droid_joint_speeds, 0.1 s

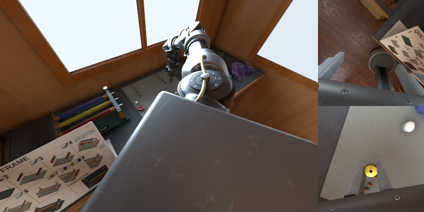R joints 76 76 -121 50 -51 24 63, 324 -786 57, 0 0 -100, -19 98 0, 23. L joints 135 33 -130 94 -76 35 142, 539 332 418, 0 0 -100, 0 -100 0, 110. Torso joints 865. Base. Head -64 53. Camera 83 -68 703, 26 -55 -80, -90 -44 0

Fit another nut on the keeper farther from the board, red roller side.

[0.31, 0.13, 0.31, 0.87, -0.42, -0.64, 0.48, 1.00, -0.01, -0.02, 0.00, -0.02, 0.00, 0.00, 0.00, 0.00, 0.001, 0.000, 0.000, 0.00, 0.00, 0.00]
